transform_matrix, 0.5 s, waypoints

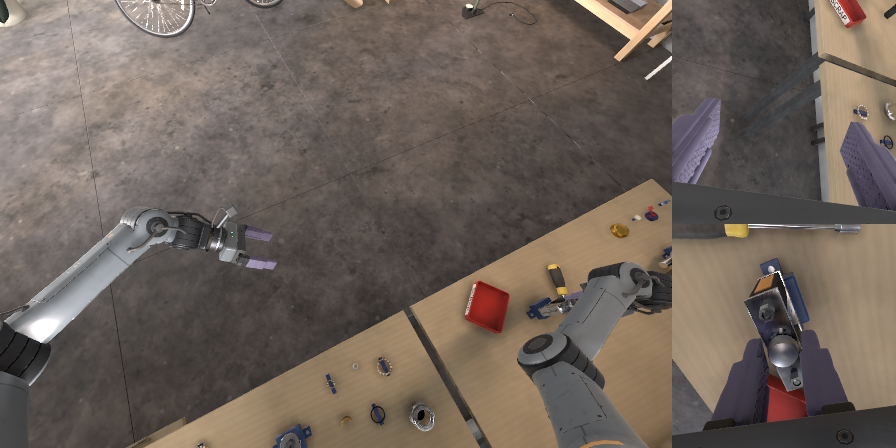R 299 -701 151, 0 0 -100, -97 -22 0, 27. L 462 171 260, -4 -80 -59, -89 -24 38, 94. Base. Camera 219 -2 971, 40 -2 -92, -4 -100 0
right matrix: 0.225 -0.974 0.000 0.299 -0.974 -0.225 0.001 -0.701 -0.001 0.000 -1.000 0.151; gripper: 0.027
left matrix: 0.447 -0.894 -0.036 0.462 -0.545 -0.240 -0.804 0.171 0.710 0.378 -0.594 0.260; gripper: 0.094
base: 0.000 0.000 0.000

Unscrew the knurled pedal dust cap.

right matrix: 0.230 -0.973 -0.001 0.299 -0.973 -0.230 0.001 -0.701 -0.001 0.001 -1.000 0.151; gripper: 0.000
left matrix: 0.447 -0.894 -0.036 0.462 -0.545 -0.240 -0.804 0.170 0.710 0.378 -0.594 0.260
